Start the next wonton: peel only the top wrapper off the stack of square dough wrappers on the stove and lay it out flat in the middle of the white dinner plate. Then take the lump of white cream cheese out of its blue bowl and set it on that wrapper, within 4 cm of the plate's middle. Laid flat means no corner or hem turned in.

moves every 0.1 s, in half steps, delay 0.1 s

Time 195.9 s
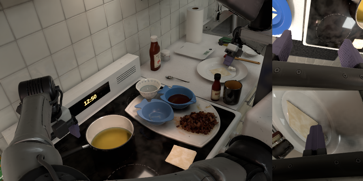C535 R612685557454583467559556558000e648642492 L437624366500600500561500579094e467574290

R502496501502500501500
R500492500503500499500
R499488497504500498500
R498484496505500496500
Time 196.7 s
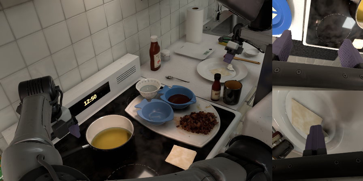C535 R612680556458586473562549561000e654642490 L437624366500600500561500579094e467574290

R496480492508500496500
R494480491508500496500
R491480492509502494500
R487482494508502496500
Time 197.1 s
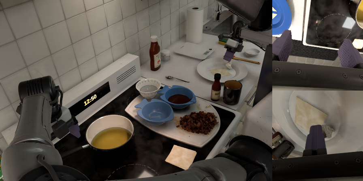C535 R610675554461590479564543564000e660641489 L437624366500600500561500579094e467574290

R487486494508500496500
R483488493508500496500
R478490493507502493500
R477492491506502495500
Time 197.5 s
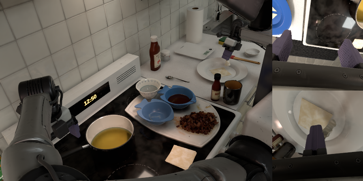C535 R607672553465592484566536565000e662640488 L437624366500600500561500579094e467574290

R475494490506500499500
R477496491504500501500
R478498493
R480498494
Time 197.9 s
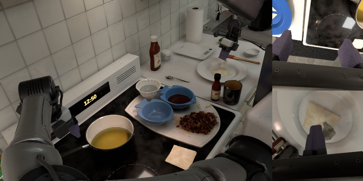C535 R602671551465593487567534566000e661640488 L437624366500600500561500579094e467574290

R482500495
R486500495
R491500496
hold
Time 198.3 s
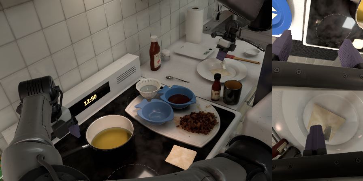C535 R599671550465593487567534566000e660641489 L437624366500600500561500579094e467574290

hold
hold
R498500499500500500533
R497500498
